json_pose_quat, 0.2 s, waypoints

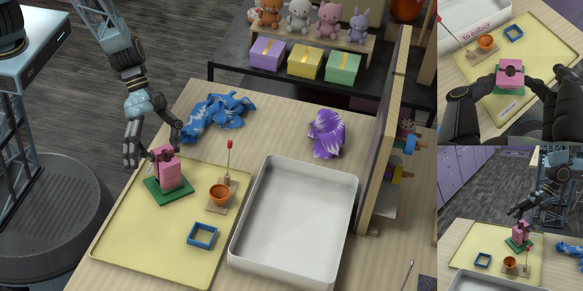R 623 -195 906, 48 -46 -75, -70 -72 -1, 48, tips 0 -37 176, 30 95 177, 0 34 178, -30 96 176. Base. Camera 1040 -1297 2029, -17 71 -69, 97 25 2
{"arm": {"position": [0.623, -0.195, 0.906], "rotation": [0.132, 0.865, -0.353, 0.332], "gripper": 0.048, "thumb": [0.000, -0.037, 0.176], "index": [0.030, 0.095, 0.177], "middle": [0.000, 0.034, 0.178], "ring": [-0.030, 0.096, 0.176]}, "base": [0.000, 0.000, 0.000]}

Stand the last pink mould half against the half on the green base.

{"arm": {"position": [0.632, -0.201, 0.903], "rotation": [0.134, 0.866, -0.353, 0.329], "gripper": 0.033, "thumb": [0.000, -0.022, 0.172], "middle": [0.000, 0.011, 0.172]}, "base": [-0.001, 0.000, 0.000]}
